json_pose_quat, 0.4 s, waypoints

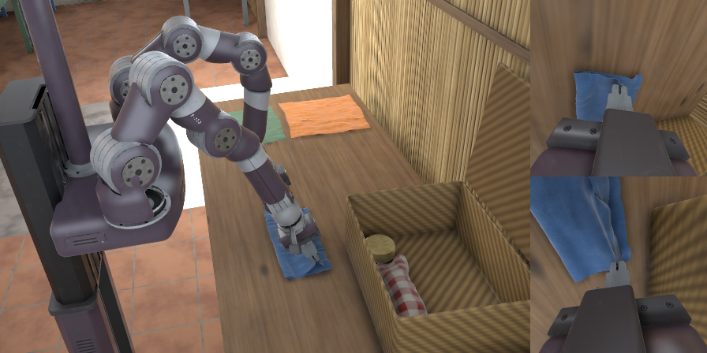R 442 -32 54, 37 6 -93, 93 0 37, 2. L 420 219 47, 37 3 -93, 93 -1 37, 2. Base. Camera 204 -1091 1011, 10 83 -54, 98 -17 -8
{"right": {"position": [0.442, -0.032, 0.054], "rotation": [0.115, 0.691, 0.697, 0.154], "gripper": 0.002}, "left": {"position": [0.420, 0.219, 0.047], "rotation": [0.121, 0.695, 0.694, 0.143], "gripper": 0.002}, "base": [0.000, 0.000, 0.000]}

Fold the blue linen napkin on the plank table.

{"right": {"position": [0.441, -0.032, 0.051], "rotation": [0.115, 0.691, 0.697, 0.153], "gripper": 0.001}, "left": {"position": [0.420, 0.219, 0.045], "rotation": [0.120, 0.695, 0.695, 0.139], "gripper": 0.001}}
